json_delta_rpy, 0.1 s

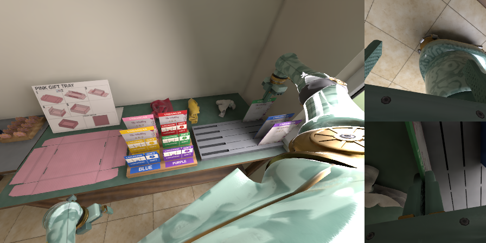R 339 -750 990, 0 0 -100, -93 37 0, 3. L 346 264 736, 0 0 -100, 0 -100 0, 110. Base. Head -32 48. Camera 113 -42 1435, 57 -35 -74, -53 -85 0

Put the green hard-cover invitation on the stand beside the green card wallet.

{"right": {"position": {"x": 0.4, "y": -0.4, "z": 7.1}, "grip": 0.00}}
